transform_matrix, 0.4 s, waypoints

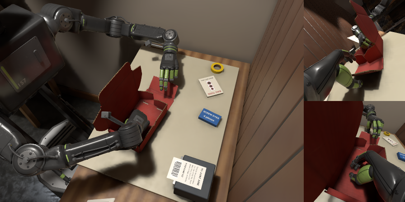R 438 99 33, -40 -1 -92, -5 100 1, 14, tips 15 32 124, 24 62 126, 6 61 125, -10 40 66, -22 39 59. L 460 326 57, 28 -56 -78, -35 70 -63, 68, tips 14 -5 124, 24 -88 125, 7 -89 126, -10 -40 66, -21 -39 60. Base. Camera 809 -256 895, -34 47 -81, 84 54 -3
right matrix: -0.916 -0.054 -0.398 0.438 -0.055 0.998 -0.009 0.099 0.398 0.013 -0.917 0.033; gripper: 0.014; thumb: 0.015 0.032 0.124; index: 0.024 0.062 0.126; middle: 0.006 0.061 0.125; ring: -0.010 0.040 0.066; little: -0.022 0.039 0.059
left matrix: -0.892 -0.350 0.285 0.460 -0.451 0.697 -0.557 0.326 -0.004 -0.625 -0.780 0.057; gripper: 0.068; thumb: 0.014 -0.005 0.124; index: 0.024 -0.088 0.125; middle: 0.007 -0.089 0.126; ring: -0.010 -0.040 0.066; little: -0.021 -0.039 0.060
base: 0.000 0.000 0.000

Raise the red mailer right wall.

right matrix: -0.913 -0.054 -0.403 0.436 -0.048 0.999 -0.025 0.099 0.404 -0.003 -0.915 0.020; gripper: 0.027; middle: 0.006 0.087 0.132; little: -0.022 0.039 0.060
left matrix: -0.940 -0.255 0.228 0.460 -0.342 0.695 -0.632 0.304 0.003 -0.672 -0.740 0.054; gripper: 0.070; thumb: 0.015 -0.005 0.124; index: 0.024 -0.090 0.125
